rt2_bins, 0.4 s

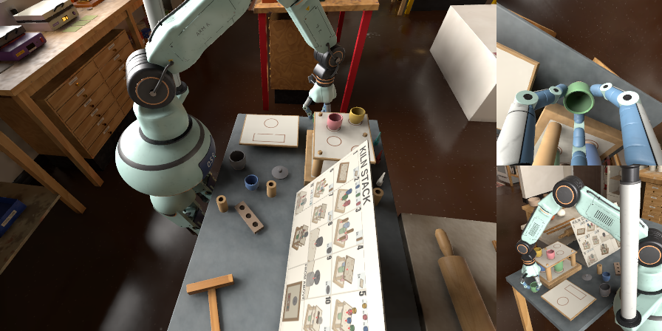R 464 266 46, 0 0 -100, 100 -1 0, 40, tips 0 -28 146, 24 14 147, -25 14 146. Base. Camera 386 -554 705, -18 62 -76, 98 18 -9

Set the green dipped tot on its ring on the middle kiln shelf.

0 131 122 184 128 127 125 210 128 128 128 128 128 128 128 128 128 128 128 128
